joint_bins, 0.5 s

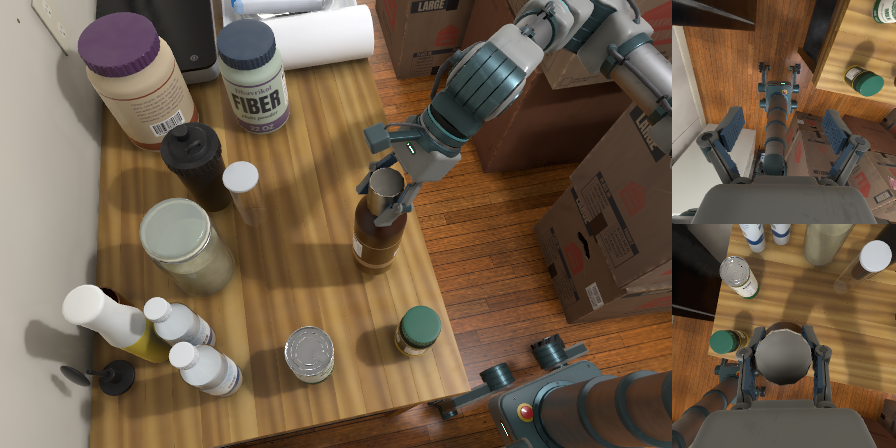R joints 56 91 -36 122 85 -76 28, 445 -436 1184, 55 4 -83, 7 -100 0, 46. L joints 113 10 -90 84 -68 96 -105, 451 -39 1223, 0 0 -100, 0 -100 0, 96. Torso joints 435. Base. Camera 604 -164 1750, -15 -41 -90, -93 36 -1

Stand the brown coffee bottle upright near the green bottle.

116 149 113 157 121 159 145 95 128 127 128 127 128 128 128 255 128 128 128 128
